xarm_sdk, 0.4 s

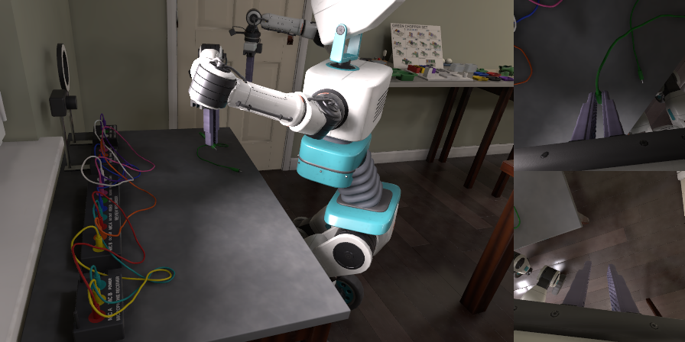R 539 -317 922, 0 -1 -100, 32 -95 1, 30. L 378 229 874, -6 1 -100, -17 -99 0, 11. Base. Camera -202 1166 1370, 36 -81 -47, -89 -45 9
right.set_servo_cartesian([538.5, -316.7, 922.1, 179.5, 0.3, 18.6])
right.set_gripper_position(196)
left.set_servo_cartesian([378.0, 228.8, 874.2, -179.9, 3.4, -9.7])
left.set_gripper_position(70)
base.move(0.0, 0.0, 0.0)

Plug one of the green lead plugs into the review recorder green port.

right.set_servo_cartesian([538.5, -316.8, 922.0, 179.5, 0.3, 18.6])
left.set_servo_cartesian([418.5, 336.2, 894.6, -179.3, -18.0, 13.8])
left.set_gripper_position(2)
